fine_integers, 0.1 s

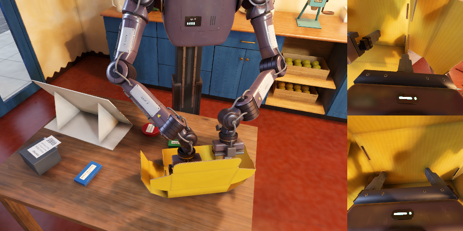R 496 -98 17, 25 0 -97, 1 100 0, 110. L 516 54 95, 38 -1 -93, 1 100 0, 0. Base. Camera 1071 -226 844, -77 10 -63, 12 99 1
49592,-9796,1673,99,28936,-9,10966,51594,5438,9481,149,27561,-71,0,0,0,0

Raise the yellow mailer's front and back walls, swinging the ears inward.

49514,-9968,721,225,28955,-22,11000,49481,5475,7763,174,27590,-35,84,-10,5,-1
